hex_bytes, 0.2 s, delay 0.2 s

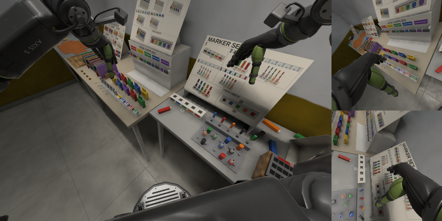R 268 208 366, 0 100 0, -22 0 98, 96, tips 15 -12 123, 21 106 124, 4 106 125, -13 107 122, -28 104 102. L -212 222 421, 0 100 0, 22 0 -98, 96, tips 15 12 123, 21 -106 124, 4 -106 125, -13 -107 122, -28 -104 102. Base. Camera 523, 0 75 66, 100 0 0

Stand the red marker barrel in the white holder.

8058068018008008000008008008008008008008008008008008008008008008007FB7FA803800800800000800800800800800800800800800800800800800800800801801801
